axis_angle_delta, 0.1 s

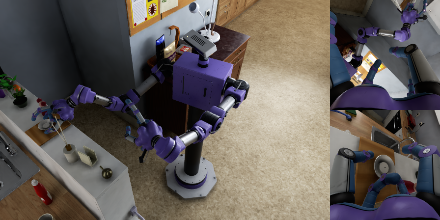R 798 -596 42, 65 -54 -53, -64 -77 0, 90, tips 0 -55 179, 75 0 179, 0 55 179, 26 0 113. L 669 -93 165, -37 -88 -29, 92 -39 0, 40, tips 0 30 179, 140 0 161, 0 -30 179, -140 0 161. Camera 1283 409 1055, -62 -34 -71, -47 88 -1

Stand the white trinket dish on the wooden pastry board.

right position: -0.2 0.2 0.4; gripper: 9.0; thumb: 0.0 0.0 0.0; index: 0.0 0.0 0.0; middle: 0.0 0.0 0.0; ring: 0.0 0.0 0.0
left gripper: 4.0; thumb: 0.0 0.1 0.0; index: 0.0 0.0 0.0; middle: 0.0 0.0 0.0; ring: 0.0 0.0 0.0
